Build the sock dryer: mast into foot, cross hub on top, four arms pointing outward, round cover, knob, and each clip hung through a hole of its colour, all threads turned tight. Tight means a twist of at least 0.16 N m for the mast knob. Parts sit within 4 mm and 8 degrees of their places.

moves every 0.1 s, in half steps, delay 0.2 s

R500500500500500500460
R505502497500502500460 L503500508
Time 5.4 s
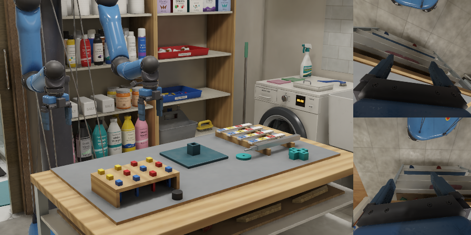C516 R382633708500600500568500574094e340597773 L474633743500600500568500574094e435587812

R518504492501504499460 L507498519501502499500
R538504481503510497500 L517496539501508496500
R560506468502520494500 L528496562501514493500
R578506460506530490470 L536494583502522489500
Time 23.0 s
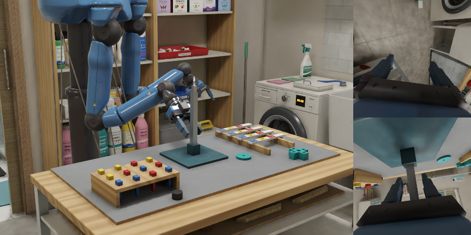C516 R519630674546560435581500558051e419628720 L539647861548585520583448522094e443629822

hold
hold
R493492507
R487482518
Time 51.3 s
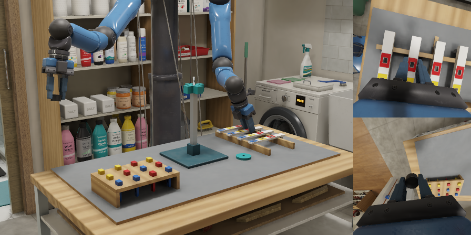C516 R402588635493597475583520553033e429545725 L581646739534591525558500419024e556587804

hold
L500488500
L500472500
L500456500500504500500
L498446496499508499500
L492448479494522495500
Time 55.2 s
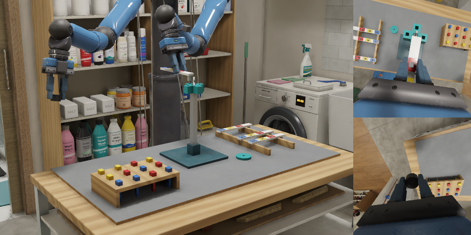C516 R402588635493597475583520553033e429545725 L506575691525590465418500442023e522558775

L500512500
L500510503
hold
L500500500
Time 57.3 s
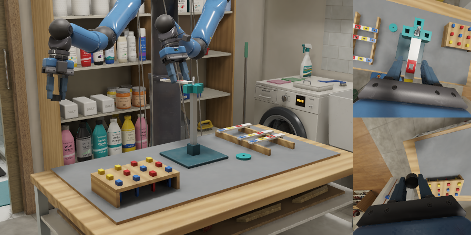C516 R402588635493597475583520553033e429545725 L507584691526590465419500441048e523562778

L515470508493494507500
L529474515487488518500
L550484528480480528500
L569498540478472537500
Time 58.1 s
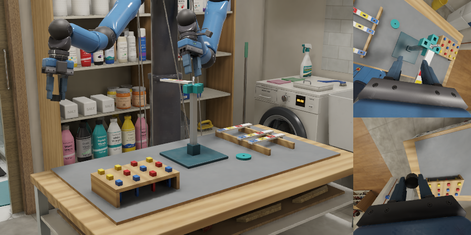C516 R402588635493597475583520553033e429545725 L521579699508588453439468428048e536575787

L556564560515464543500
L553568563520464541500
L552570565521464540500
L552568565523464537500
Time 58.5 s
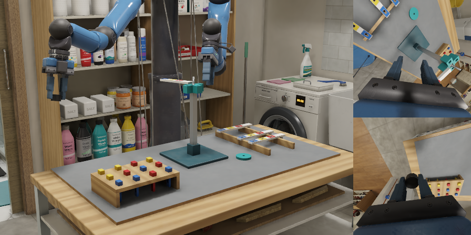C516 R402588635493597475583520553033e429545725 L533588711491590457469456416048e549585801

L552570565523464534500
L552568565523466531500
L553568563522466530500
L555566562519466527500
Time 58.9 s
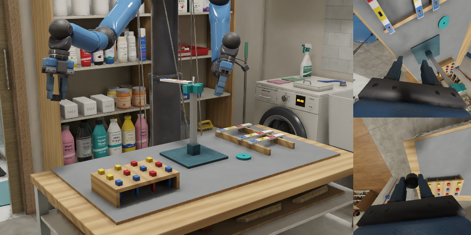C516 R402588635493597475583520553033e429545725 L546605727473591468510469405048e556591815

L558566562516466525500
L556564560511468523500
L550562552508474521500
L544558541504478517500
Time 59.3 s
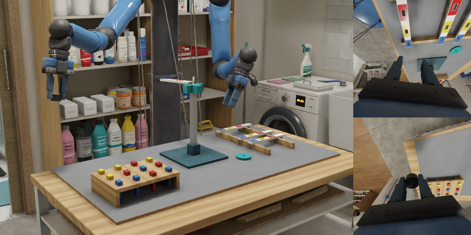C516 R402588635493597475583520553033e429545725 L558620740461588472539488409048e558594829

L533552529502484513500
L521546519501490508500
L512534508500494506500
L503520503500496503500
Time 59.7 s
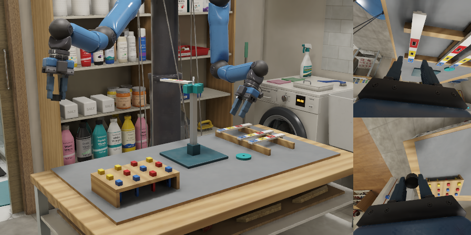C516 R402588636493597475583520553033e429545725 L568633750454583468555499417048e556594837

L501508501
hold
hold
hold
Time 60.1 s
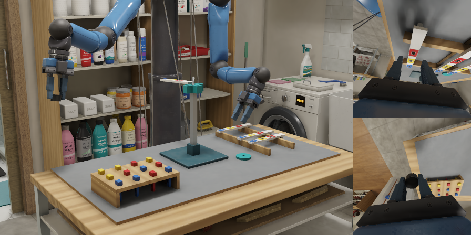C516 R402588635493597475583520553033e429545725 L569638751453582467558500419048e555594838

hold
L499506499
L499514499
L497520500
L497524500
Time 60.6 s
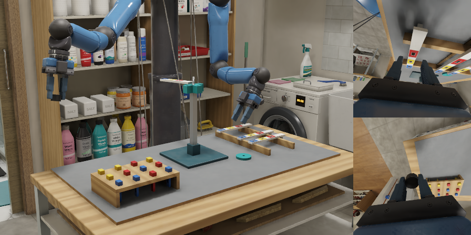C516 R402588635493597475583520553033e429545725 L569639751453582467558500419048e555594838

L500524500
L501518501500502500464
L501510501
L500504500
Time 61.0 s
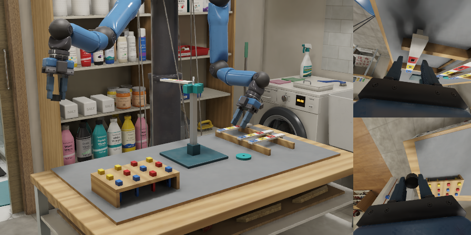C516 R402588635493597475583520553033e429545725 L569644751453582467558500418048e555594838

hold
hold
hold
hold
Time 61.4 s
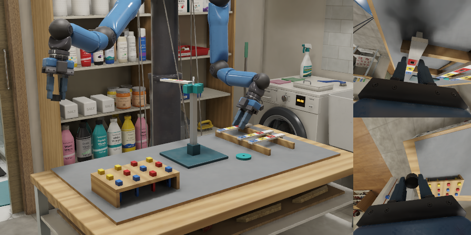C516 R402588635493597475583520553033e429545725 L569645751453582467557500418025e555594838

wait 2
L500488500
L500472500
L500454500500498500500
L497440495500496500500
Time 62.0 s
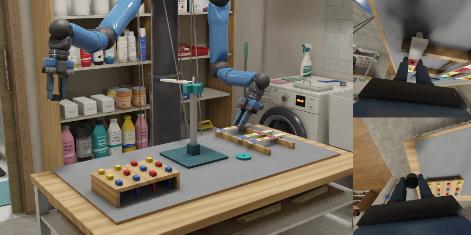C516 R402588635493597475583520553033e429545725 L569645751453582467557500418023e555594838

L490428478500488500500
L483420459500482500500
L478422440499476501500
L474426429499472501500
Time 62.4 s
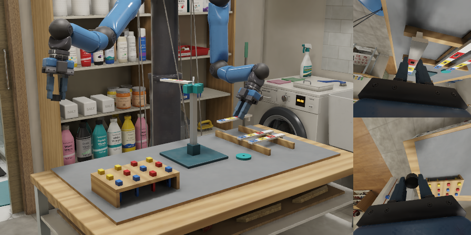C516 R402588635493597475583520553033e429545725 L568632748455582465561500421023e556594838

L474430421499470501500
L477434418499468501500
L477436418499466501500
L478436416499466501500
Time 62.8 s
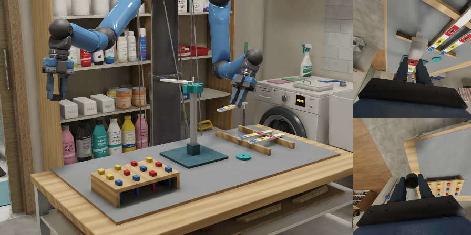C516 R402588635493597475583520553033e429545725 L564618736461582457574500433023e558594830

L478436416499466499500
L478438416499464499500
L479438415499462501500
L481438416499462501500
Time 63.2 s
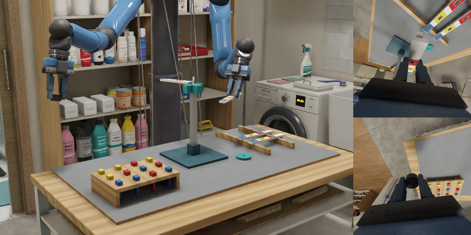C516 R402588635493597475583520553033e429545725 L558602715475582448590500457023e559591815

L479440418499462499500
L477442418499460499500
L472442417497458500500
L469444417497458500500
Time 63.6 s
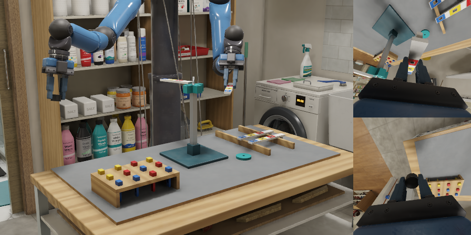C516 R402588635493597475583520553033e429545725 L553589696491581443599500484023e556584797

L465446419499458499500
L461450420497456497500
L456460421496456499500
L450470424497456500500
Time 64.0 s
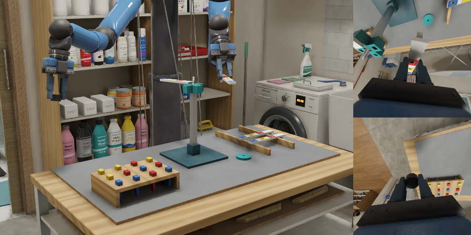C516 R402588635493597475583520553033e429545725 L547577678510581442599499516023e548571780

L449486434497460500500
L451500446496466499500
L467514468497476500500
L485520487499486501500
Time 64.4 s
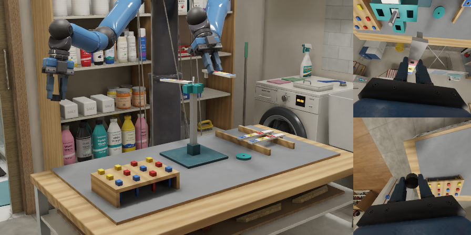C516 R402588635493597475583520553033e429545725 L537570662527580446590499544023e536551765

L497516497499494501500
hold
hold
hold
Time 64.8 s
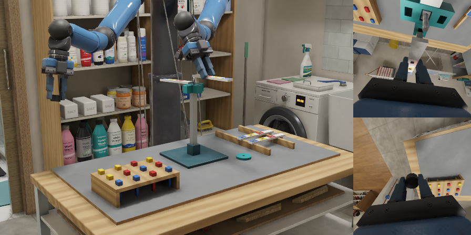C516 R401588635493597475583520553033e429545725 L531573656536579450581500559023e531542761

hold
hold
hold
hold
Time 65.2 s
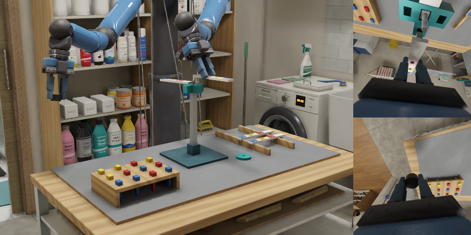C516 R402588635493597475583520553033e429545725 L531573656536579450581500559023e531542761

hold
L500502500
L500506500501502501500
L500510500
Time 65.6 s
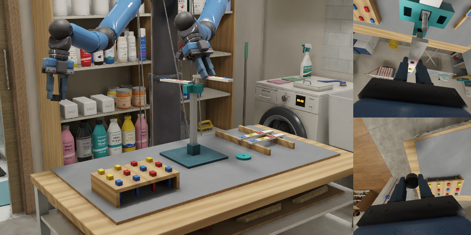C516 R402588635493597475583520553033e429545725 L531573656536579450581500559023e531542761

L500512500
L500512500
L499510501
hold
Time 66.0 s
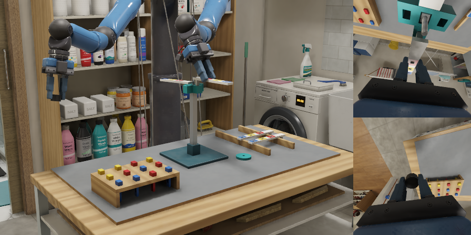C516 R402588635493597475583520553033e429545725 L531576656535579450582500558023e532542761

hold
hold
L500508500499502501500
L500518500
L503520500501500501500
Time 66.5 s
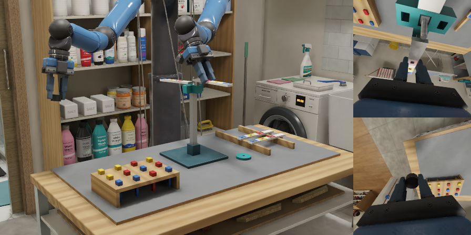C516 R402588635493597475583520553033e429545725 L531577656535579450582500558023e532542761

L501516499504500501525
L500508500
L499502501
hold
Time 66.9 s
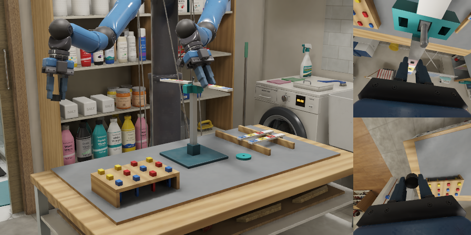C516 R402588635493597475583520553033e429545725 L531581656534580451582501557023e532542761

hold
hold
hold
hold
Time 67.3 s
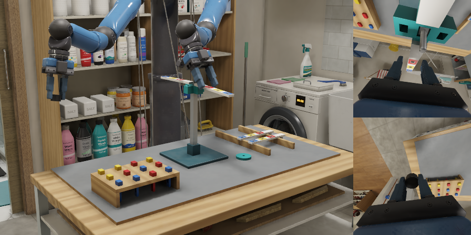C516 R402588635493597475583520553033e429545725 L531582656534581451582500557048e532542761

hold
hold
hold
hold
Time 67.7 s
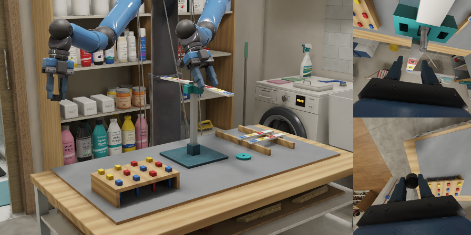C516 R402588635493597475583520553033e429545725 L531582656534581451582500557048e532542761

hold
L501486501
L503472503500502500500
L513464512500510503500
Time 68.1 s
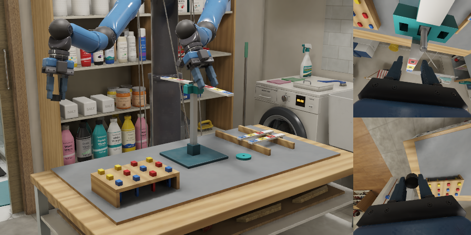C516 R402588635493597475583520553033e429545725 L531581656534581451582500557048e532542761

L524466527500518503500
L542480546499528501500
L557496559499536501500
L564516567500542500500
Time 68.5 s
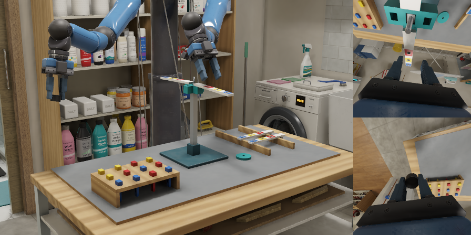C516 R401588635493597475583520553033e429545725 L535574660527581448587502548048e535548764

L564534570499546499500
L561550570499548499500
L556558566501550499500
L553564563501550499500
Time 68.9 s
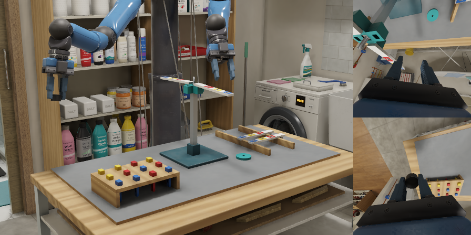C516 R402588635493597475583520553033e429545725 L548579674509580441598502518048e547568777

L551570564501548499500
L549572562501546499500
L549572562501546499500
L548572564503544497500
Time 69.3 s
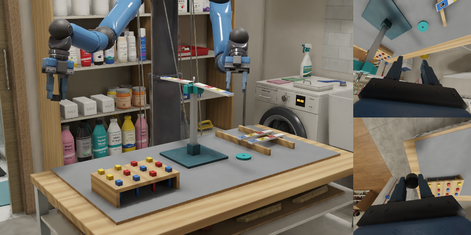C516 R402588635493597475583520553033e429545725 L560593688488580442598501481048e558580792

L549572565503542497500
L549570565501542499500
L551570566501540499500
L554568566501538499500
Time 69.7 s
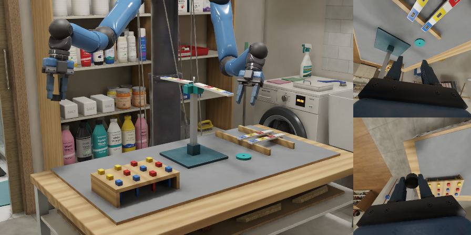C516 R402588635493597475583520553033e429545725 L571609702471581450586500450048e565586803

L552568565501534499500
L549564559501530499500
L543562551501526499500
L531556538501520499500
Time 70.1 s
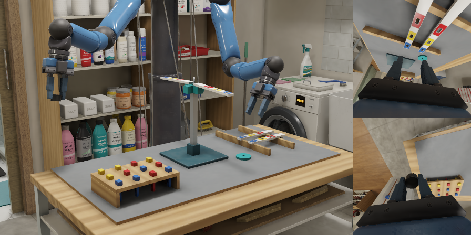C516 R402588635493597475583520553033e429545725 L582624717459582460569500428048e569588810

L518550524500514500500
L511536512500508500500
L505522507
L503510503
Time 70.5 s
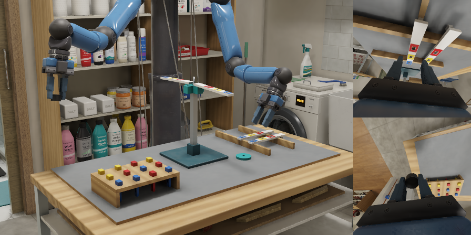C516 R402588635493597475583520553033e429545725 L588636724453582466559500419048e572588811

L501504501501500499500
hold
hold
hold
